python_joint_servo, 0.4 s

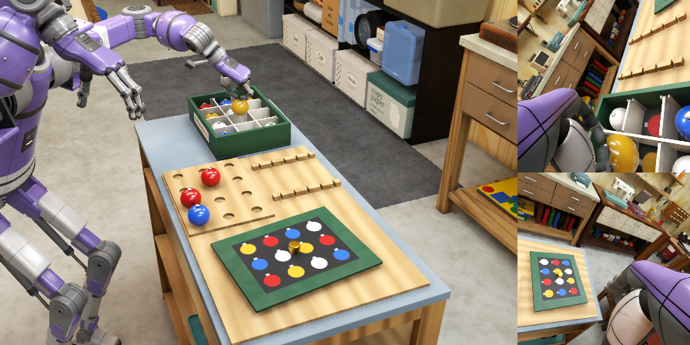R joints 136 54 -50 100 -100 113 -141, 489 -271 408, 0 0 -100, 100 0 0, 96, tips 15 -12 123, 21 106 124, 4 106 125, -13 107 122. L joints 108 86 -75 118 60 -62 28, 506 391 127, 7 23 -97, -99 12 -4, 0, tips 18 -35 106, 19 -56 108, 7 -45 63, -10 -43 56. Torso joints 349. Base. Camera 1016 -1058 825, -26 81 -53, 96 29 -2
right.servo_j([2.380, 0.945, -0.869, 1.743, -1.745, 1.971, -2.459])
right.gripper.move(0.096)
right.move_thumb(0.015, -0.012, 0.123)
right.move_index(0.021, 0.106, 0.124)
right.move_middle(0.004, 0.106, 0.125)
right.move_ring(-0.013, 0.107, 0.122)
left.servo_j([1.891, 1.494, -1.310, 2.055, 1.049, -1.080, 0.483])
left.gripper.move(0.000)
left.move_thumb(0.018, -0.035, 0.106)
left.move_index(0.019, -0.056, 0.108)
left.move_middle(0.007, -0.045, 0.063)
left.move_ring(-0.010, -0.043, 0.056)
torso.move(0.349)
base.move(0.000, 0.000, 0.000)

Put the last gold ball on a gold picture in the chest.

left.servo_j([1.787, 1.496, -1.364, 2.037, 0.950, -0.934, 0.562])
left.move_thumb(0.019, -0.040, 0.104)
left.move_index(0.020, -0.050, 0.105)
